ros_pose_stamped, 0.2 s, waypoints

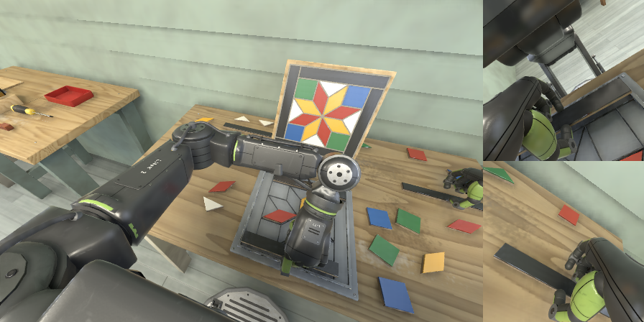R 569 -447 18, 2 12 -99, 100 -5 1, 20, tips 17 22 106, 17 71 108, 7 43 75, -10 40 66, -22 39 59. L 254 -28 28, 1 13 -99, 100 -3 1, 12, tips 17 -28 107, 18 -65 108, 6 -45 62, -10 -43 56, -22 -42 51. Base. Camera 98 23 476, 64 23 -73, 33 -94 0
right_pose: {position: {x: 0.5692, y: -0.4472, z: 0.0178}, orientation: {x: -0.722, y: -0.689, z: -0.048, w: 0.037}}
right_gripper: {position: 0.0201}
right_thumb: {thumb_x: 0.0170, thumb_y: 0.0222, thumb_z: 0.1060}
right_index: {index_x: 0.0166, index_y: 0.0714, index_z: 0.1082}
right_middle: {middle_x: 0.0067, middle_y: 0.0431, middle_z: 0.0745}
right_ring: {ring_x: -0.0098, ring_y: 0.0401, ring_z: 0.0658}
right_little: {little_x: -0.0217, little_y: 0.0388, little_z: 0.0593}
left_pose: {position: {x: 0.2542, y: -0.0278, z: 0.0281}, orientation: {x: -0.714, y: -0.697, z: -0.047, w: 0.042}}
left_gripper: {position: 0.0124}
left_thumb: {thumb_x: 0.0172, thumb_y: -0.0275, thumb_z: 0.1068}
left_index: {index_x: 0.0176, index_y: -0.0647, index_z: 0.1080}
left_middle: {middle_x: 0.0064, middle_y: -0.0451, middle_z: 0.0624}
left_ring: {ring_x: -0.0104, ring_y: -0.0429, ring_z: 0.0558}
left_little: {little_x: -0.0219, little_y: -0.0416, little_z: 0.0509}
base: {forward: 0.0000, left: 0.0000, turn_left: 0.000}

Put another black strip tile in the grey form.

right_pose: {position: {x: 0.5699, y: -0.4468, z: 0.0156}, orientation: {x: -0.719, y: -0.692, z: -0.045, w: 0.040}}
right_gripper: {position: 0.0202}
right_thumb: {thumb_x: 0.0171, thumb_y: 0.0220, thumb_z: 0.1060}
right_index: {index_x: 0.0165, index_y: 0.0715, index_z: 0.1081}
right_ring: {ring_x: -0.0099, ring_y: 0.0402, ring_z: 0.0658}
right_little: {little_x: -0.0215, little_y: 0.0389, little_z: 0.0594}
left_pose: {position: {x: 0.2548, y: -0.0278, z: 0.0272}, orientation: {x: -0.714, y: -0.698, z: -0.046, w: 0.040}}
left_gripper: {position: 0.0000}
left_thumb: {thumb_x: 0.0154, thumb_y: -0.0315, thumb_z: 0.1038}
left_index: {index_x: 0.0187, index_y: -0.0567, index_z: 0.1040}
left_middle: {middle_x: 0.0064, middle_y: -0.0444, middle_z: 0.0632}
left_ring: {ring_x: -0.0106, ring_y: -0.0432, ring_z: 0.0556}
left_little: {little_x: -0.0213, little_y: -0.0407, little_z: 0.0514}
base: {forward: 0.0002, left: -0.0002, turn_left: 0.000}
